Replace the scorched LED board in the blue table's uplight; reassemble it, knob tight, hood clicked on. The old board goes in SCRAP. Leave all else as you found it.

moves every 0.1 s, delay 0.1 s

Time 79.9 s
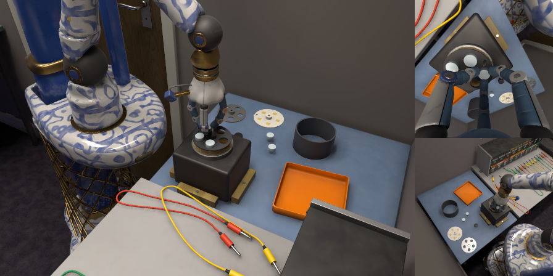C541 R498650437500600500513500599018t500483646i515509646m485509646e436540459

hold
R500492500
R501483501
R507474505
R516471510
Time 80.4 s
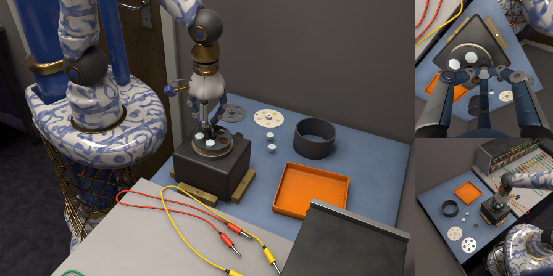C541 R499644437501600499513500599018t500483646i515509646m485509646e433539460

R528478518
R537489525
R542497529
R543501530e534509503
R542510529e536511505
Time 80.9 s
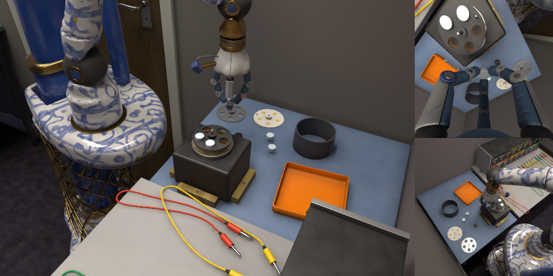C541 R518638450500600499513501599018t500483646i515509646m485509646e445542461

R538520526
R530531520
R522540515
R515547511
R510551507
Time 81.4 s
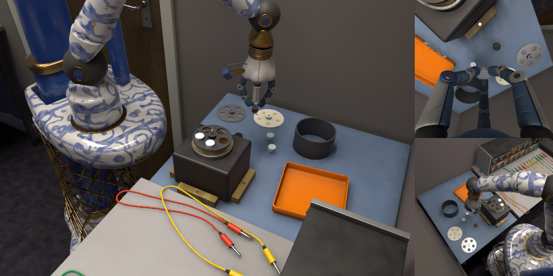C541 R533655461500600500513500599018t500483646i515509646m485509646e463550462

R504553503
R501551501
R499545499
R499536499
R499524499
